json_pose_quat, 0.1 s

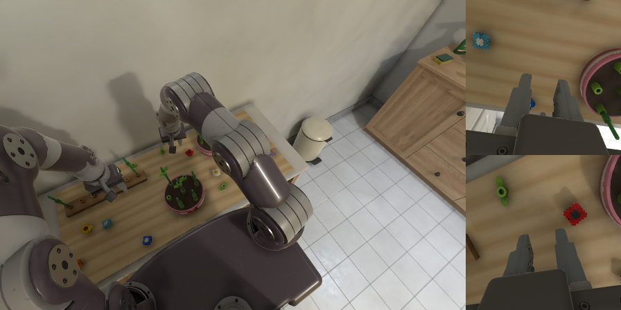R 576 -86 144, 23 4 -97, -19 -98 -8, 28. L 445 166 205, 5 -1 -100, 0 -100 1, 28. Base. Camera 3 -35 888, 45 -27 -85, -51 -86 0
{"right": {"position": [0.576, -0.086, 0.144], "rotation": [0.030, -0.988, 0.098, -0.113], "gripper": 0.028}, "left": {"position": [0.445, 0.166, 0.205], "rotation": [0.004, 1.000, 0.000, 0.023], "gripper": 0.028}, "base": [0.000, 0.000, 0.000]}

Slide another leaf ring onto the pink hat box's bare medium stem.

{"right": {"position": [0.616, -0.057, 0.118], "rotation": [0.040, -0.984, 0.098, -0.141]}, "left": {"position": [0.466, 0.216, 0.195], "rotation": [0.002, 1.000, 0.000, 0.028]}}
